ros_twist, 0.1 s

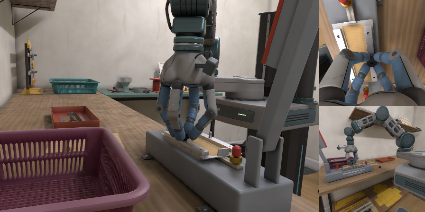R 534 243 98, 0 -1 -100, 50 -86 0, 19, tips 0 -19 157, 19 0 157, 0 19 157, -19 0 157. Camera 871 664 230, -54 -83 -15, -84 54 3

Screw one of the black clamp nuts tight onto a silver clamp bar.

twist: {linear: {x: 0.009, y: -0.004, z: -0.001}, angular: {x: 0.00, y: 0.01, z: -2.03}}
gripper: {position: 0.004}
thumb: {thumb_x: 0.000, thumb_y: 0.000, thumb_z: 0.000}
index: {index_x: 0.000, index_y: 0.000, index_z: 0.000}
middle: {middle_x: 0.000, middle_y: 0.000, middle_z: 0.000}
ring: {ring_x: 0.000, ring_y: 0.000, ring_z: 0.000}
